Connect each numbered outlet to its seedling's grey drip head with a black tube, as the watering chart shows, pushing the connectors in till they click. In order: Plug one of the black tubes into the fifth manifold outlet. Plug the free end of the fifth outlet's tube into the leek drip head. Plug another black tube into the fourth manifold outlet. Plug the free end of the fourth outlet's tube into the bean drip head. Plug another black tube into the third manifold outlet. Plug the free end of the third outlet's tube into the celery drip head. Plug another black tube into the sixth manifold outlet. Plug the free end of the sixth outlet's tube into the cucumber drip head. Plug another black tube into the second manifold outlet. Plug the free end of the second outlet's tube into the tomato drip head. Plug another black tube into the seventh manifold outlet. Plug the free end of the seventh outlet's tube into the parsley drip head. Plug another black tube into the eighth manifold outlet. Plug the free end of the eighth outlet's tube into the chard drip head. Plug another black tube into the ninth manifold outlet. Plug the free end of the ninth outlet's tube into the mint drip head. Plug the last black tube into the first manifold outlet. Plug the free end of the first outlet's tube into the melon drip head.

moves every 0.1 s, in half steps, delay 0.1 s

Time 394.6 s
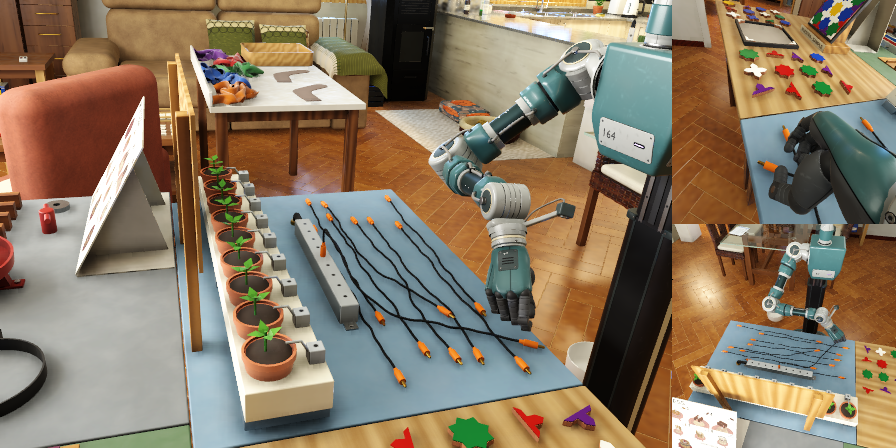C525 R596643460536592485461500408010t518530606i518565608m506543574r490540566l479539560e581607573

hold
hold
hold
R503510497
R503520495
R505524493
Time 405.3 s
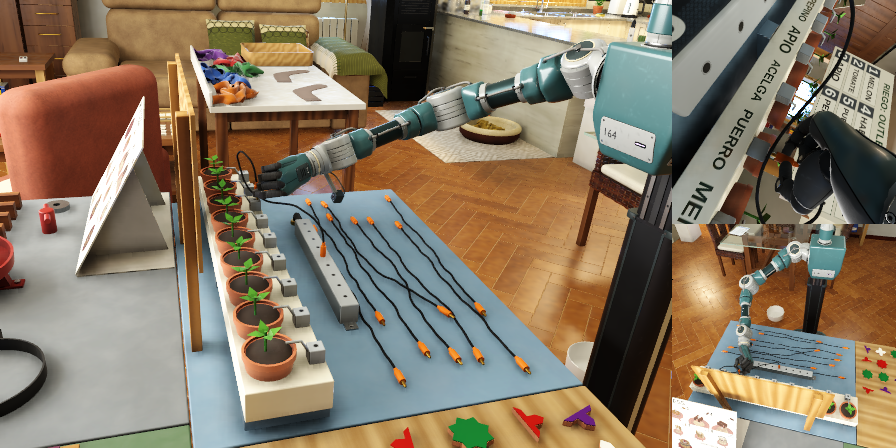C525 R463621554405529512488500401000t515537605i518557608m507546562r490544555l478542551e580583611

R504522502502514499500
R503522503502514499500
R503522503502512499500
R503522503502508499500
hold
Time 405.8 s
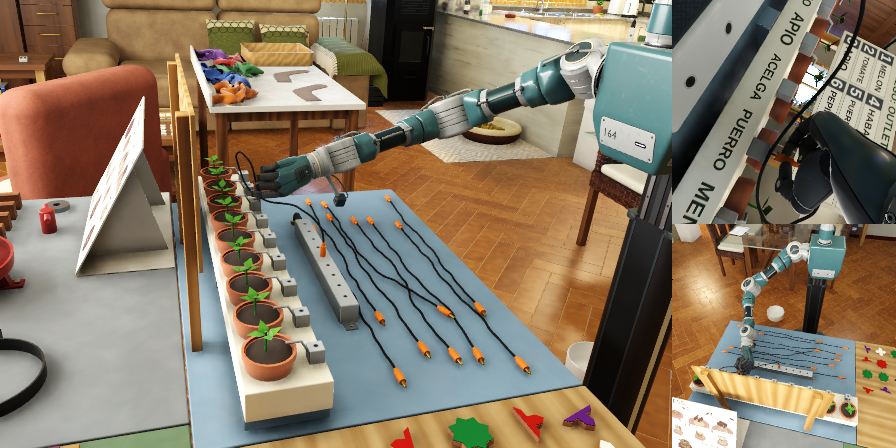C525 R463621554407529521478499403000t515537605i518557608m507546562r490544555l478542551e581588609

hold
R505522503
hold
R505522503503496497500
R505524503503490497500
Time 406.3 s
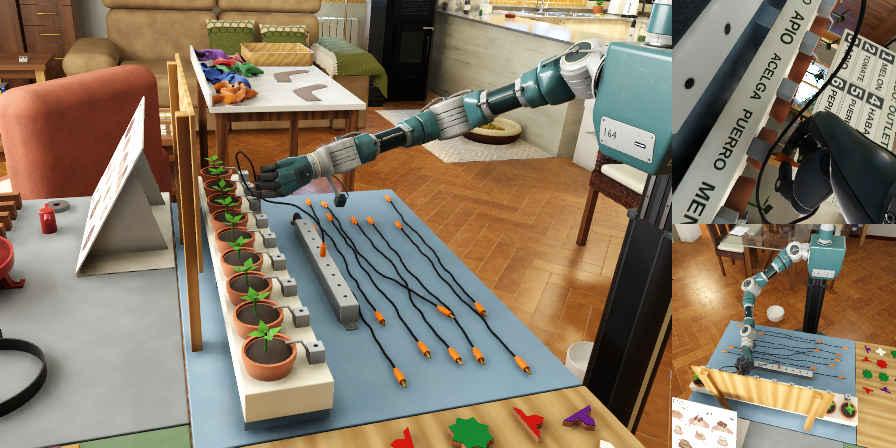C525 R463621554406529520479499402000t515537605i518557608m507546562r490544555l478542551e581587609

R504524505502488499500
R504524505502486499500
R505524503502486499500
R505524503503488497500
hold
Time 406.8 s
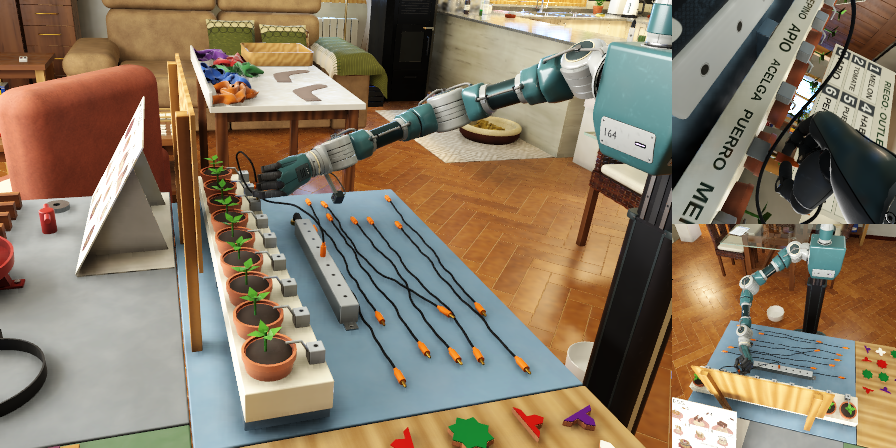C525 R463621554405529509490499400000t515537605i518557608m507546562r490544555l478542551e580583611

R504524505
hold
hold
hold
R504518502
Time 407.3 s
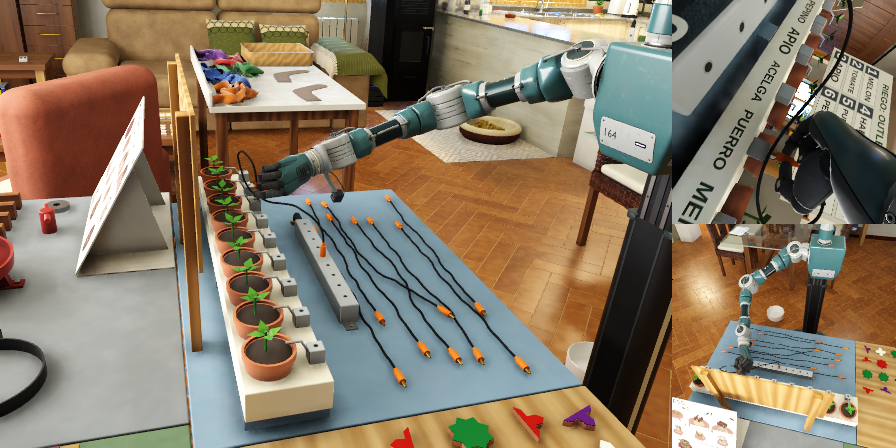C525 R463621554405529508491499400000t515537605i518557608m507546562r490544555l478542551e579582612

R504512502502500499500
R503502500500502500500
R503494497500506500500
R503492497500514503500
R503494497500524503500
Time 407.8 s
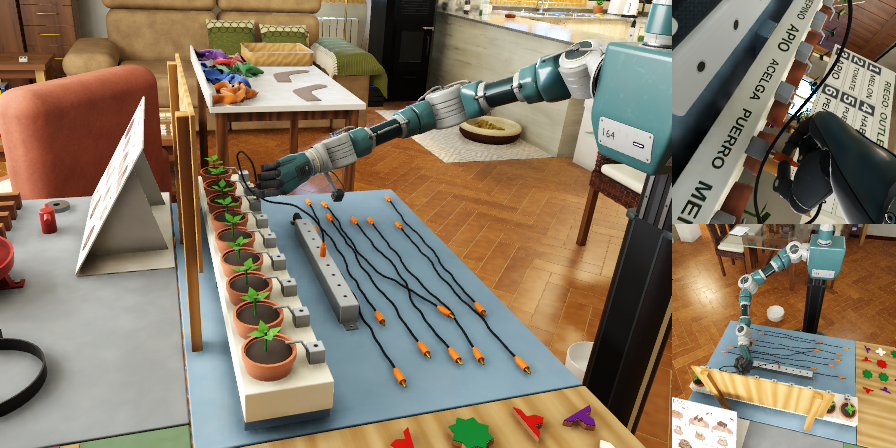C525 R463620554405529513486499401000t517537605i519556608m507546562r490544555l478542551e580583612

R503494495500530503500t502516491i504484490
R502494496500532503500t501514492i503486491
R500496497500530503500t501512493i503487492
R499496498499530506500t501510495i502489493
R500498500498530504500t501508496i502491494
